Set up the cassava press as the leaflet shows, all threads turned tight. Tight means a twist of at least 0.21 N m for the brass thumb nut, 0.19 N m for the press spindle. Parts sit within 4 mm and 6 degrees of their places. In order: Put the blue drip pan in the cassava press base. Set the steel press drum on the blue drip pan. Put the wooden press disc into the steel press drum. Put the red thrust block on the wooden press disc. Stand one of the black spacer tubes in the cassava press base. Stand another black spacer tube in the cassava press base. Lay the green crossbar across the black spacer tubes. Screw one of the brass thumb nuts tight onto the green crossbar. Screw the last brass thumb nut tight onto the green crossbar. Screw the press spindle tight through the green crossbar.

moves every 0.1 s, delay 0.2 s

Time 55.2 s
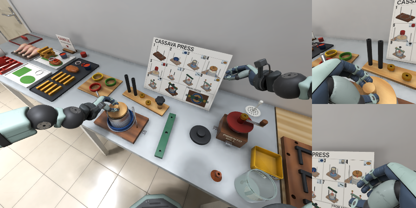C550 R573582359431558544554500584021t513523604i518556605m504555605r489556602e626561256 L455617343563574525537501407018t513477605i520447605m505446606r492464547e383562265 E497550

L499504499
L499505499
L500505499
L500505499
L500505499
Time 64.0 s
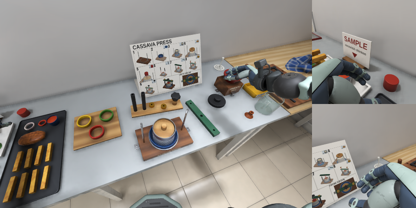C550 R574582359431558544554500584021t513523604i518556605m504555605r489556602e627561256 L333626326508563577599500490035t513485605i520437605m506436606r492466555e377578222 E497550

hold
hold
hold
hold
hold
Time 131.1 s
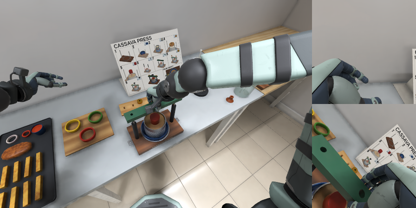C550 R499599332498600499449500586031t513517604i517561605m503561605r489561602e570516287 L412582346561557555567500426020t513483605i513438606m506464562r492466555e377560236 E495550

R502499498t501519495m501493498r500498500
R500499501
R500499502
R500499501
R501500499
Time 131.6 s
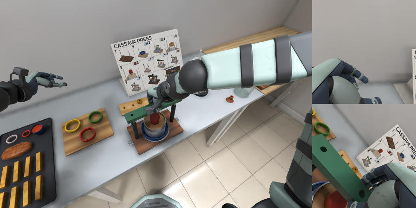C550 R499599332498600499449500586031t513517604i517561605m504561605r489561602e570516288 L412582346561557555567500426020t513483605i513438606m506464562r492466555e377560236 E495550

R502500497
R502501497
R501501498
hold
hold
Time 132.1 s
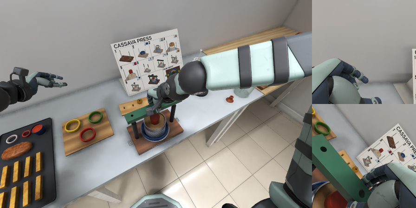C550 R499600332498600499449500586031t513517604i517561605m504561605r489561602e570517288 L412582346561557555567500426020t513483605i513438606m506464562r492466555e377560236 E495550

hold
R501499498501500499500
R501500498502500498500
R501504499
R501509499
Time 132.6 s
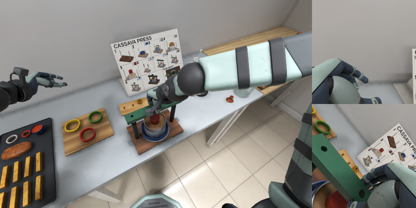C550 R499601332499600500449499586031t513517604i517561605m504561605r489561602e568517288 L412582346561557555567500426020t513483605i513438606m506464562r492466555e377560236 E495550

R502512498
R502511499
R501509499
R501506498
R501502498
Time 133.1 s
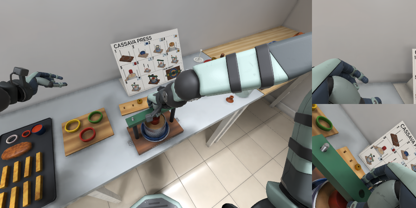C550 R500607332500600501449499586031t513517604i517561605m504561605r489561602e567519291 L412582346561557555567500426020t513483605i513438606m506464562r492466555e377560236 E495550

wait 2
R501499499t500510498i500495499m500497499r500499500
Rt500499500i500499500m500499500r500499500
Ri500501500m500501500r500501500
hold
Rt500500499i500501500m500501500r500502500
Rt500499500i500501500m500502500r500502500
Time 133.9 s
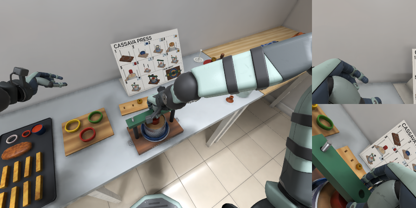C550 R499608332499600501449499586035t513515604i517562605m504562606r489562602e566519292 L412582346561557555567500426020t513483605i513438606m506464562r492466555e377560237 E495550

Rt500496500i500505500m500505500r500505500
Rt500493501i500507500m500507500r500507500
Rt500495500
hold
hold
hold
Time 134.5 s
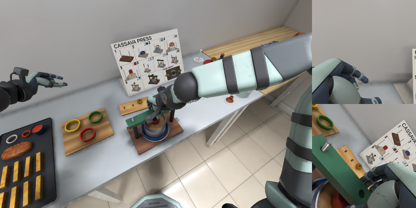C550 R499608332499600501449499586048t513509604i517569605m504570606r489570602e566519292 L412582346561557555567500426020t513483605i513438606m506464562r492466555e377560237 E495550

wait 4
R501494499
R501485499e505496495
R500481501e505496495
R499484505500499500500
R494489514500497500500
R489494524500495500500
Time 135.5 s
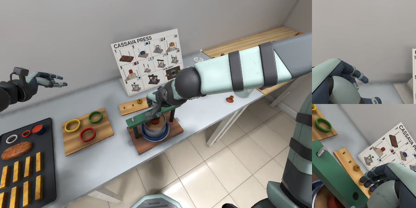C550 R499602332499600501449499586049t513509604i517569605m504570606r489570602e568518290 L412582346561557555567500426020t513483605i513438606m506464562r492466555e377560237 E495550

R486500532500494500500
R485505536500494500500
R487508533500495500500
R490508524500496500500
R495505513501497500500
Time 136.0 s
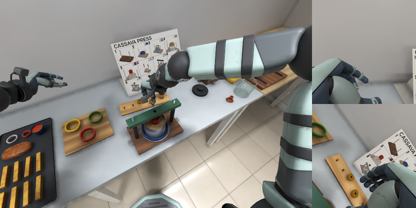C550 R492602348500600500441500581049t513509604i517569605m504570606r489570602e561524296 L412582346561557555567500426020t513483605i513438606m506464562r492466555e377560236 E495550

R499502504
hold
hold
hold
Ri500501500
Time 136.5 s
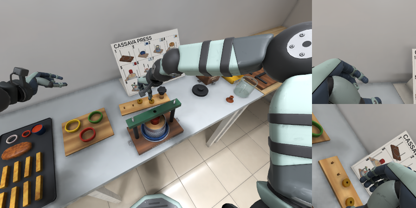C550 R489604353500600501438499579049t513509604i517570605m504570606r489570602e559526298 L412582346561557555567500426020t513483605i513438606m506464562r492466555e377560236 E495550

Rt500496501i501506501m500503500r500495499
Rt500489501i502513501m500510501r501480491
Rt500484499i502514499m501516500r502466471
Rt500486498i502512497m502516499r502472459
Ri501506498r502487466
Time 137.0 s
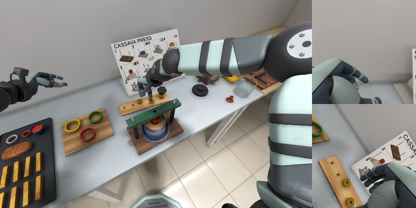C550 R489604353500600501438499579065t513501605i519580607m504576606r490555597e559526298 L412582346561557555567500426020t513483605i513438606m506464562r492466555e377560236 E495550

Rr501498482
hold
Rt500499500
hold
hold
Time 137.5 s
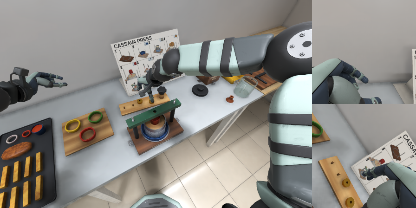C550 R489604353500600501438499579081t513489603i520587605m506589605r492534556e559526298 L412582346561557555567500426020t513483605i513438606m506464562r492466555e377560236 E495550

hold
R498509506500498501500t500502500i500499500m500498500
R494519514500496501500t500505501i500495500m500494500
R490530523499493500500t500508501i500493500m500491500
R488535528499492500500t500510501i500493499m500490500
R487537528500492500500t500511500m500489500
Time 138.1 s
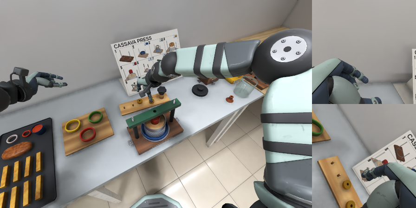C550 R486611360500600500434500575075t513494604i520580607m506584605r492534556e555533303 L412582346561557555567500426020t513483605i513438606m506464562r492466555e377560237 E495550

R488535526501492500500t500511500i500494499m500489500
R491527520501494500500t500504500i500496500m500495500
R494519514500496500500t500505500i500495500m500496500
R498509507i500499500m500499500r500500499
R501502501501499501500t500510500i500497500m500496500r500500498
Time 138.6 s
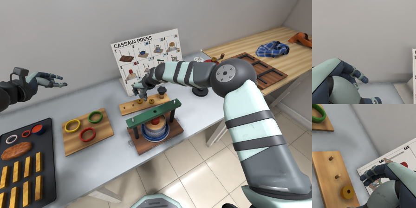C550 R480628372501600499425501566052t513507605i520572605m505571605r492534556e544550310 L412582346561557555567500426020t513483605i513438606m506464562r492466555e377560236 E495550

Rt500501500m500499500r499500500
Rt500505500i500496500m500497500
R500500500t500497500i500499500m500501500r500500501
R497508502i500501500m500501500
R495517504m500501500
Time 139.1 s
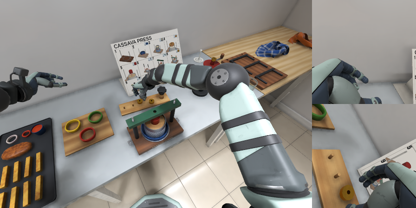C550 R480629373500600500424500565043t513513605i520568605m505568605r491534556e544551310 L412582346561557555567500426020t513483605i513438606m506464562r492466555e377560236 E495550

R495521504
R497520503
R499518501
R501514500
R501507499
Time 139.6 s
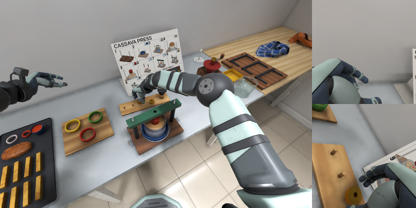C550 R477639375500600500424500565047t513510605i520569605m505569605r492534556e540560311 L412582346561557555567500426020t513483605i513438606m506464562r492466555e377560236 E495550

hold
R501499499
hold
Rt500502500i500498500m500498500
Rt500505500i500495500m500495500
Rt500505500m500495500
Rt500505500i500495500m500495500
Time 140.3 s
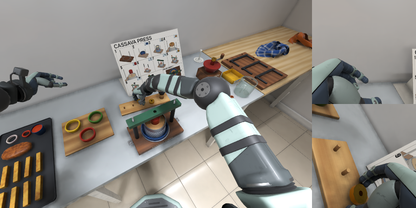C550 R477641376500600500424500565043t513512605i520567605m505567605r492534556e539562312 L412582346561557555567500426020t513483605i513438606m506464562r492466555e377560236 E495550

Rt500504500i500495500m500495500
Rt500504500i500495500m500495500
Rt500504500i500495500m500495500
Rt500504500i500495500m500495500
Rt499500500i500495500m500499500
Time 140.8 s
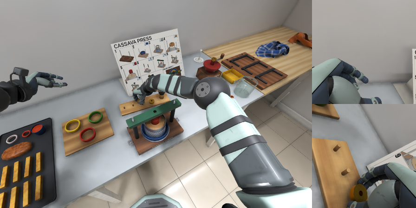C550 R477641376500600500424500565029t513518605i520559605m505559605r492534556e539562312 L412582346561557555567500426020t513483605i513438606m506464562r492466555e377560236 E495550

Rt500501500i500499500m500499500
Rt500508498i500497499m500497499r500500499
Rt501516496i499495498m500494497r500500497
R501498499t502519495i499492498m499492497
R501489498m499492497r500500498
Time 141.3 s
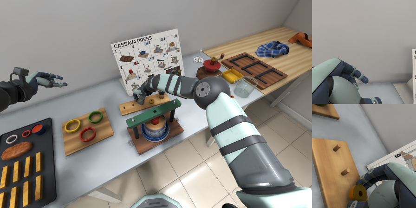C550 R477641376500600500424500565025t512520604i520557605m505558605r492534554e539562312 L412582346561557555567500426020t513483605i513438606m506464562r492466555e377560236 E495550

R501479497500498500500i499491498r500500498
R502475493500493500500m500492497r500500498
R502474488500488500500i499490497r500500498
R503471483500485500500
R503469479500482501500m500492498r500500498e514480497
